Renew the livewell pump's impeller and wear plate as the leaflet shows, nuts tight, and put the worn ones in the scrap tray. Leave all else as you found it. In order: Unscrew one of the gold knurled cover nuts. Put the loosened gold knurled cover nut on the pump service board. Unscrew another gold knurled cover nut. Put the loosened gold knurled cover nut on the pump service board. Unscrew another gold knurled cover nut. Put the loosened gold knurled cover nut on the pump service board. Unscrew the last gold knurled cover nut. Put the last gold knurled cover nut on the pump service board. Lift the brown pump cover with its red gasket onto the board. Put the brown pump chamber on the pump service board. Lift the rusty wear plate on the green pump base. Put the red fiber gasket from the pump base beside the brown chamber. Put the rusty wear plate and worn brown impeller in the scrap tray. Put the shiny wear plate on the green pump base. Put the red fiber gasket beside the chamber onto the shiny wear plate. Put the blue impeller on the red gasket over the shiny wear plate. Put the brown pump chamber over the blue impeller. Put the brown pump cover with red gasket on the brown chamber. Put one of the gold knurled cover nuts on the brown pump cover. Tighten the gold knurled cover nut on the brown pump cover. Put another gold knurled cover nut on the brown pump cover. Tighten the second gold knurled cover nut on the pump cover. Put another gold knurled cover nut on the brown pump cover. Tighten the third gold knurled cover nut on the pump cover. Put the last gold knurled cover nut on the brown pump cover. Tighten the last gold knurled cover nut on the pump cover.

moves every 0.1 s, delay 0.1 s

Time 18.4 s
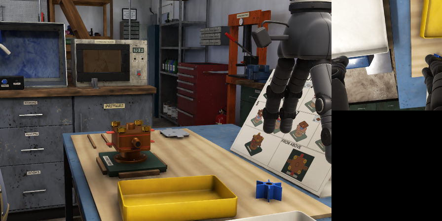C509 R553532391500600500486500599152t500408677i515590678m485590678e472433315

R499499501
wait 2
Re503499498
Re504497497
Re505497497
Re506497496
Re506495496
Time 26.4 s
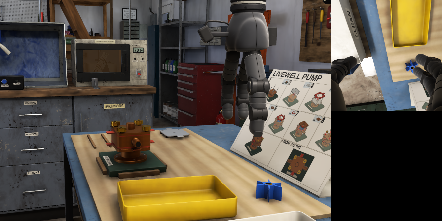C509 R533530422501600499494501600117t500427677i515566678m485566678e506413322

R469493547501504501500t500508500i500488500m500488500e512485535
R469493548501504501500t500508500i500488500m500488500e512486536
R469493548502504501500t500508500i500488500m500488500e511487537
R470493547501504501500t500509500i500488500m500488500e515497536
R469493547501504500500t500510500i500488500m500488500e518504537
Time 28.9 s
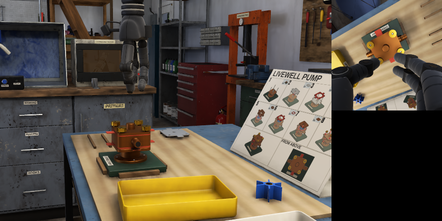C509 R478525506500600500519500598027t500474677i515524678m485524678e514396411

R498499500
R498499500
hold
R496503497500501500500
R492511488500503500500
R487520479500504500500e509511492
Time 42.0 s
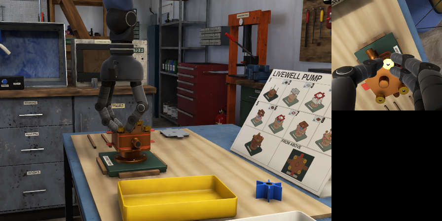C509 R472550492500600500400500504013t500482676i515517677m485517677e522409412

R498499501500452500500
R498499501500452500500e497495501
R498499501500452500500
R498499501500452499500e497495501
R498499501500452500500
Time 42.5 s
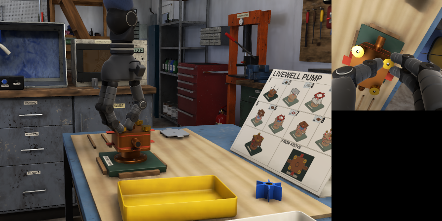C509 R472550493500600500436500423012t500482676i515517677m485517677e520406414

R497499501500453500500e498496500
R498499500500453500500
R497499500500452500500e497495501
R497499500500452500500m500496499
R498499500500452499500e496495501
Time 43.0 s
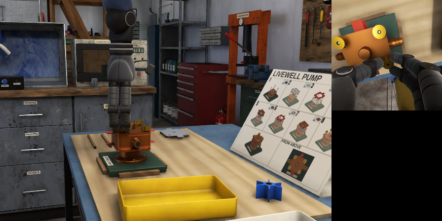C509 R471550493499600500520500402012t500482676i515517677m485517677e518403415

R498499500500452499500
R498499500500452500500e497495500
R498499499500452500500
R498499499500452500500
R498499499500452500500e497497499
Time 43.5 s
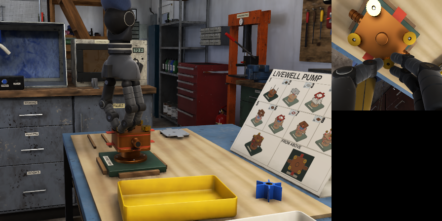C509 R471550493500600500590500456012t500482676i515517677m485517678e515400416

R499499499500452500500
R498499500500452500500e496495501
R499499500499452499500
R499499500500453499500
R499499500500468500500
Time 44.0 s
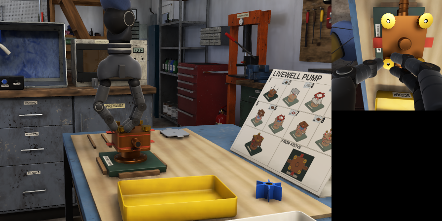C509 R471550492500600500590500544012t500482676i515517677m485517678e513396417

Re499499498
R499499501500498500500t500506498m500496499
Rt500507498
Rt500506498
Rt500503499i500499499m500498499
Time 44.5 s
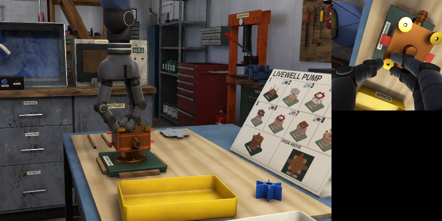C509 R471550492500600500580500561013t500482677i515517677m485517678e512395417

R499499501500502500500t500499500i500501500m500501500
R498499501500517500500t500498500i500502500m500502500
R498499501500536500500t500497500i500503500m500503500
R499499502500546500500t500496500i500505500m500504500e505506498
R499499502500547500500t500495500m500505500
R498499501500548500500i500504501e505507498
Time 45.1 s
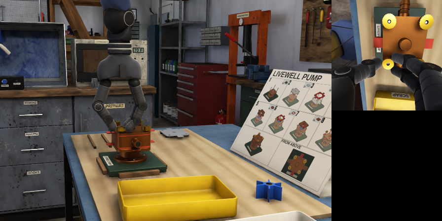C509 R471550493500600500599500511021t500477677i515521677m485521678e514398416

R499499501500548500500
R499499501500547500500t500499500e506507498
R499499501500548500500i500501500
R500499501500548499500e506507497
R500500501500548499500
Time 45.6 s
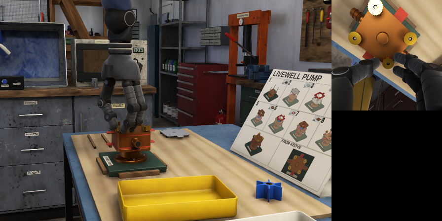C509 R471550493499600500570500429027t500474677i515524678m485524678e517401415

R499499501500548500500e505507496
R500499500500548500500
R500499500500547500500e505506496
R500499500500548500500
R499499500500548499500
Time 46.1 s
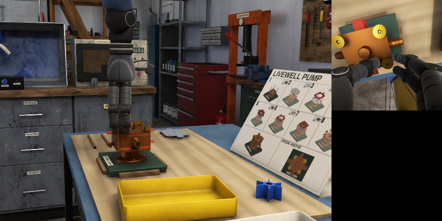C509 R472550493499600500487500401027t500474677i515524678m485524678e519404414

R499499500500547499500e505507497
R499499500500547500500e504505496
R499499500500548500500
R499499499500548500500e505507496
R499499499500548500500
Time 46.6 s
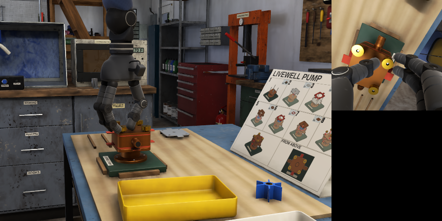C509 R472550493500600500414500450027t500474677i515524678m485524678e521407413

R499499499500548500500e505507496
R498499499500547500500
R498499500500547500500e504507497
R497499500500548500500
R497499500500548500500e504506497
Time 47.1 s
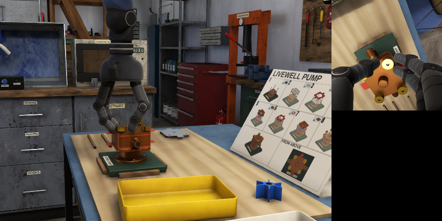C509 R472550492500600500407500537027t500474677i515524678m485524678e523411412

R498499499500548500500
R498499500500548500500e503506498
R497499500500547500500
R497499501500547500500
R498499501500548500500e504507498
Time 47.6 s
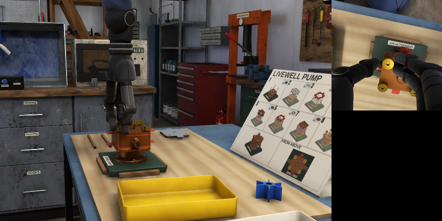C509 R471550492500600500471500596027t500474677i515524678m485524678e525414411

R498499500500548500500
R498499500500547500500e503505497
R498500501500535500500
R498499501500516500500
hold
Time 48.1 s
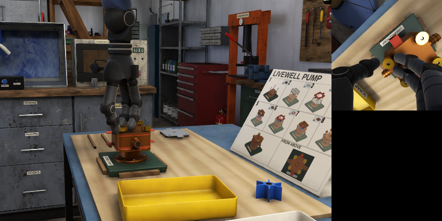C509 R471550492500600500546500589027t500474677i515524678m485524678e526415411

hold
Rt500501500
Rt500505500i500495500m500496500
hold
Rt500505500m500495500
Rt500505500i500495500m500495500
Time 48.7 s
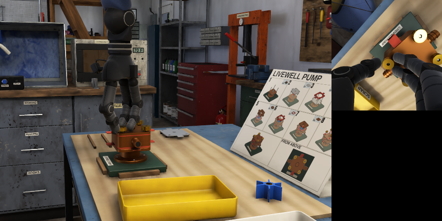C509 R471550492500600500547500588019t500479677i515520678m485521678e526415411

Ri500495500m500495500
Rt500502499i500499500m500499500
Rt500504498i500499499m500498499
R499499501500497499500t500507497i500498498m500496498
R499499500500480499500t500505498i500498499m500497498
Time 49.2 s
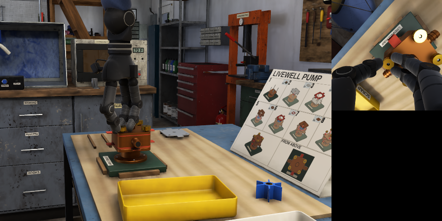C509 R471550492500600500545500589014t500481677i515517678m485518678e526415412

R499499500500462500500t500506498i500497499m500496499e499497497
R500498500500454500500t500507498m500496499
R500498501500452500500i500496499m500495499e498496498
R499499501499452500500t500508497m500495498
R499499501499452499500e498496500
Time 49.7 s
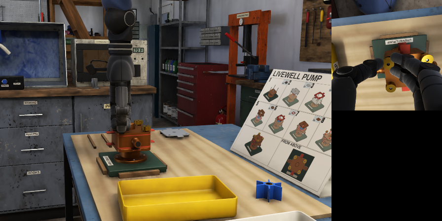C509 R471550492500600500466500594012t500482677i515516677m485517678e524413411

R499499501500452500500
R499498501500452500500e498496498
R499499501500452500500
R498499502500452500500e497495501
R498498502500452500500
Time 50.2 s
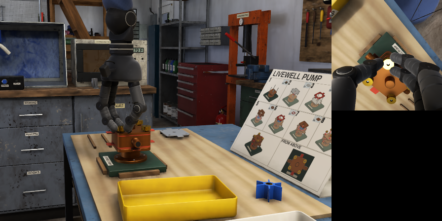C509 R472550492500600500405500530012t500482676i515516677m485517677e523410412

R498498502500452499500
R498499501500452499500e497496501
R498499501500452500500
R497498501499452500500e497496501
R497499501499452500500
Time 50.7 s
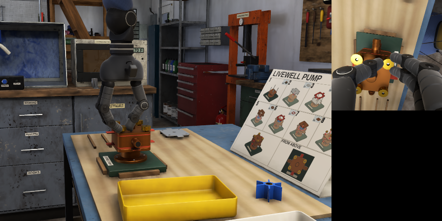C509 R472550493500600500418500443012t500482676i515516677m485517677e521407413

R497499501500453500500e497495501
R497498501500452500500
R497499501500452500500e497496501
R497499500500452500500
R497498500500453500500e497496500
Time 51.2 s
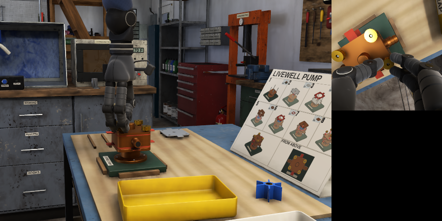C509 R472550493500600500494500400012t500482676i515516677m485517677e518404414

R497499500500452500500
R497499500500452499500e497495501
R497499499500452499500
R497499499499453500500e497495501
R498499499499453500500
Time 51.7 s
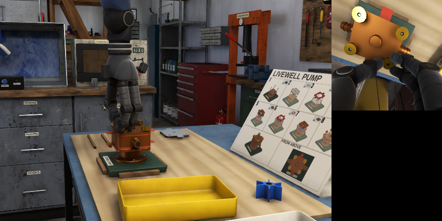C509 R471550493500600500575500434012t500482676i515516677m485517677e516400416

R498499499500452500500e497496499
R498499499500452500500
R498498499500452500500e497496500
R499499499500452500500
R499499499499453500500e497496500
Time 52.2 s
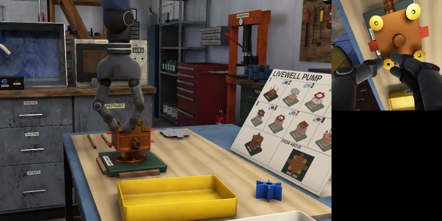C509 R471550492500600500598500518012t500482676i515516677m485517677e514397416

R499498499499453499500
R499499500500468499500
hold
R499499501500498500500
hold
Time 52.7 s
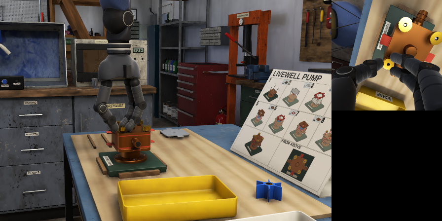C509 R471550492500600500580500560012t500482676i515516677m485517677e513396417

Rt500506498i500498500m500496499
Rt500503499i500499500m500498500
R499499501500501500500t500499500i500501500m500501500
R499499501500516500500t500498500i500502500m500502500e502502498
R499499501500536500500t500497500i500504500m500503500
R499499502500546500500t500497500i500505500m500504500e505505498
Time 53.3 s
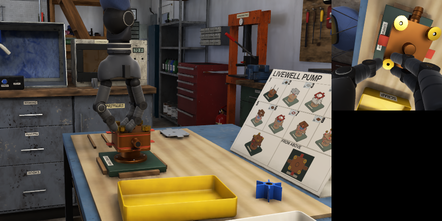C509 R471550492500600500593500538017t500479677i515518677m485520678e513397416

R499499501500548500500t500495500i500506500m500505500
R498499501500548500500e506507497
R499499501500548500500m500502500
R499499501500547500500e506507497
R499499501501548500500
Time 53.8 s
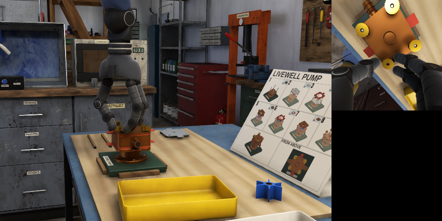C509 R471550493500600500587500450027t500474677i515524678m485524678e515400416

R499499501500548499500e505506498
R500499501500548500500
R500499501500548500500e505507496
R500499500500547500500
R499499500500547500500e505507497
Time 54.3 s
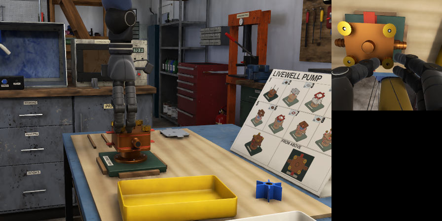C509 R471550493500600500514500401027t500474677i515524678m485524678e518403414

R499499500500548500500
R500499500500548499500e505507497
R500500500500547499500
R499499500500547500500e505507497
R499499500500548500500
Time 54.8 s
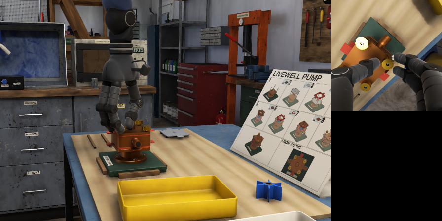C509 R472550493500600500431500428027t500474677i515524678m485524678e520406413

R499499499500549500500e505506496
R499499499500548500500
R498499499500547500500e504506496
R498499499500547500500
R498499500500547500500e504507497
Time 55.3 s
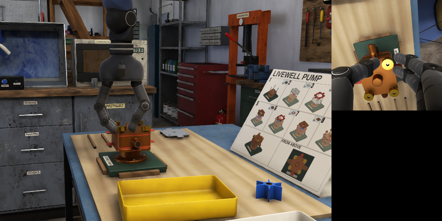C509 R472550492500600500401500511027t500474677i515524678m485524678e522409412

R498499500500548500500
R497499500500548500500e504507497
R498499500500548500500
R498499500500548500500e504506498
R497499500500548500500
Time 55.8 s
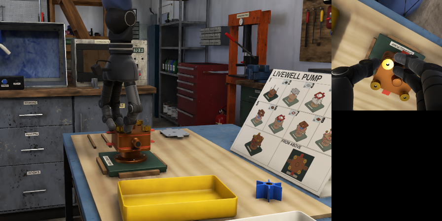C509 R472550492500600500448500585027t500474677i515524678m485524678e524412411

R497499500500547500500e504506497
R497499500500547500500
R498499501500547500500e503506498
R498499501500548500500
R498499501500535500500
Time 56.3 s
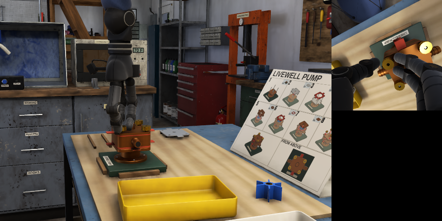C509 R471550492500600500534500594027t500474677i515524678m485524678e525415411

R498499501500516500500
hold
hold
Rt500505500i500496501m500496501
hold
Rt500505500i500496500m500495500
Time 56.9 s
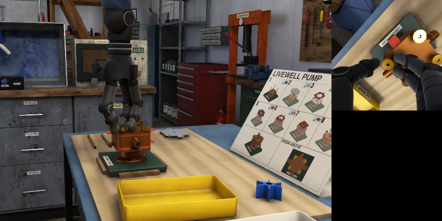C509 R471550492500600500547500588023t500477677i515522678m485523678e526416411

Rt500505500i500494500m500494500
Rt500502499i500498499m500497499
Rt500504498i500497499m500496498
Rt500507497i500496498m500494497
R499499500500497499500
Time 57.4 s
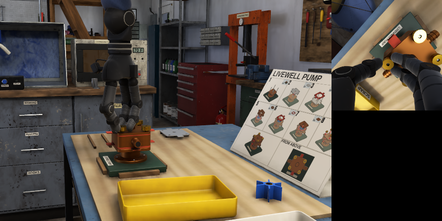C509 R471550492499600500547500588015t500480676i515517677m485519678e526416411

R499499500500480499500t500507497i500496498m500494498e499497498
R499498500500462500500t500505498i500497499m500496499
R500498500500454500500e498496497
R500498500500452500500t500506498m500495498
R500498501500452500500t500507498m500494498e497495499
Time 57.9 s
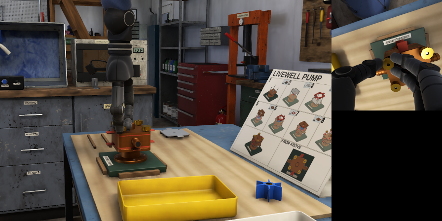C509 R471550492500600500483500599014t500481676i515516677m485519678e525414411

R500499501500452500500
R499498501500452499500
R499498501500452499500e497495501
R499499502499452500500
R499498502499452500500e498496500
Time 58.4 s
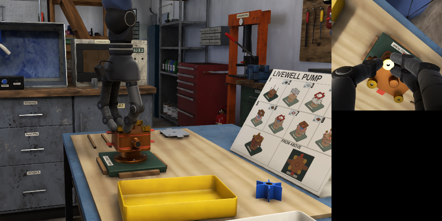C509 R472550492500600500412500547014t500481676i515516677m485518678e523411412

R499498502500452500500
R498499502500452500500e497495500
R498499501500453500500
R498498502500452499500e497495500
R498499502500452499500
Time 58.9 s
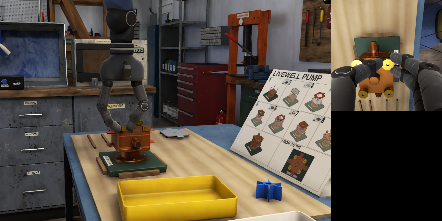C509 R472550492500600500408500460013t500481676i515516677m485518678e521408413

R497499501500452500500e498496500
R497498501500452500500
R497499501500452500500e497495501
R497499501500453500500
R497499501500453500500
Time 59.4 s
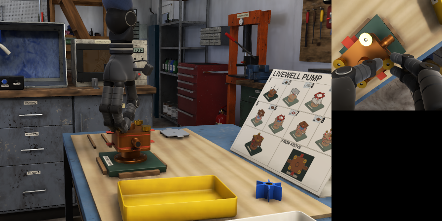C509 R472550493500600500476500403013t500481676i515516677m485518678e519404414

R497499500500452500500e496496501
R497499500499452500500
R497498500500452499500t500507497i500496499
R498499500500452500500e497496499
R498499499500452500500
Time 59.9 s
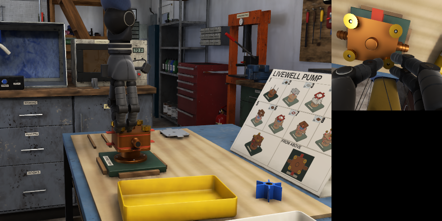C509 R471550493500600500562500421012t500482676i515516677m485517677e516401415

R498498499500453500500
R498499499500452500500e497495500
R499499500500452499500
R498498500500452499500
R498498499499452500500e497496500
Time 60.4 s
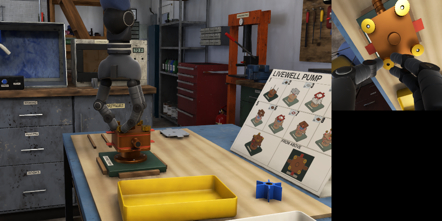C509 R471550492500600500600500500012t500482676i515516677m485517677e514398416

R499499500499452500500
R499499500500453500500e496495500
R499498500500469500500
R499498501500488500500
hold
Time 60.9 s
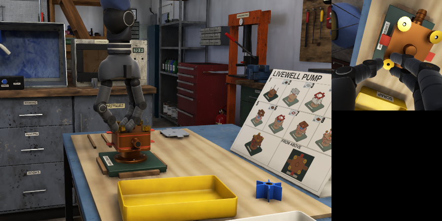C509 R471550492500600500580500560012t500482676i515516677m485517677e512396417

hold
Rt500506498i500497499m500497499
R498498501500503500500t500502500i500499500m500499500
R498499501500520500500t500499500i500501500m500501500
R498499501500539500500t500498500i500502500m500502500
R499499502500547500500t500497500i500503500m500503500e505506498
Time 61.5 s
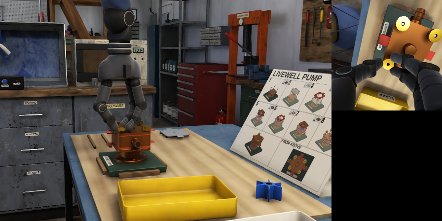C509 R471550492500600500590500543014t500481676i515517677m485518678e514397416

R499499502500548500500t500496500i500505500m500504500
R499499501500548499500t500495500i500506500m500504500
R499499501500547499500e506507497
R499499501500547500500t500498500m500502500e504506497
R499499501500548500500i500501501
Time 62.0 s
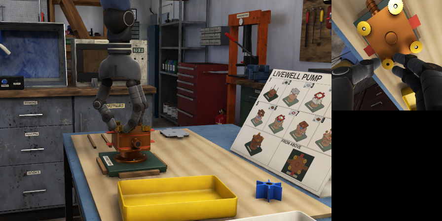C509 R471550493500600500589500455026t500475676i515523677m485523678e515400416

R500499501500548500500e506507496
R500499501500548500500
R499499501500548500500e506507496
R499499500500548500500
R500499500500548499500e505506497
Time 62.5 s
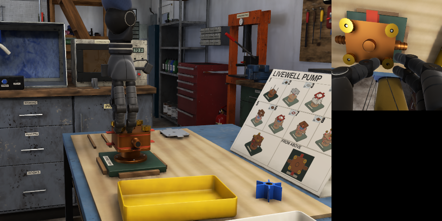C509 R471550493499600500520500402027t500474676i515524678m485524678e518404414

R500499500500548499500
R499499500500548500500e505506496
R499499500500548500500
R499499500500547500500e505507496
R499499499500547500500
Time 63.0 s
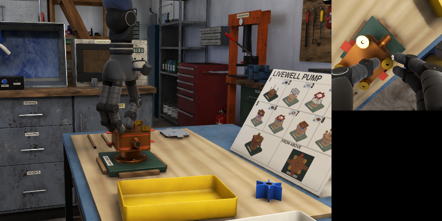C509 R472550493500600500434500425027t500474676i515524678m485524678e520406413

R499499499500548500500e505507496
R499499499500548499500
R499499500500547499500e505507497
R498499500500547500500e504507496
R497499499500548500500
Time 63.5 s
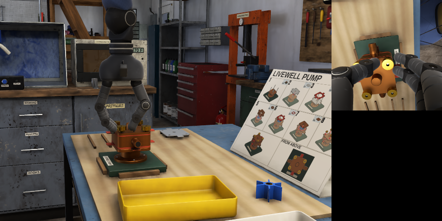C509 R472550492500600500400500505027t500474676i515524678m485524678e522409412

R497499499500548500500e505507496
R498499500500548500500
R498499500500548500500e504506497
R498499500500548500500
R497499500501548500500e503506497
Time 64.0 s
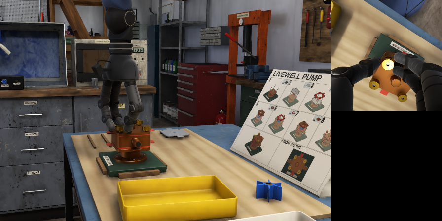C509 R472550492500600500443500582027t500474676i515524678m485524678e524412411

R497499500501547500500
R498499500500547500500e504507498
R498500501500548500500
R498499502500547500500e503506499
R498499501500531500500
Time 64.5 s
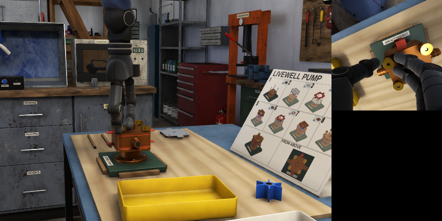C509 R471550492500600500529500596027t500474676i515524678m485524678e525415411

R498498500500512500500
R498499500
hold
hold
hold
Rt500505500i500494500m500495500
